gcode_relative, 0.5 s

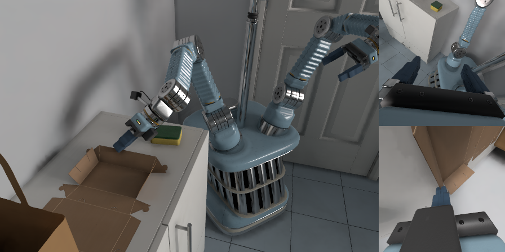R 264 -682 46, -14 -76 -63, 58 -58 57, 0. L 350 69 164, -31 -78 -54, -95 28 13, 94. Camera 950 -808 593, -72 38 -58, 47 88 -1

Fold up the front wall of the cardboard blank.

T1 G91 G1 X9.9 Y-11.2 Z7.1 A11.6 B11.5 C1.4 S0.0
T2 G91 G1 X-0.1 Y-0.4 Z0.1
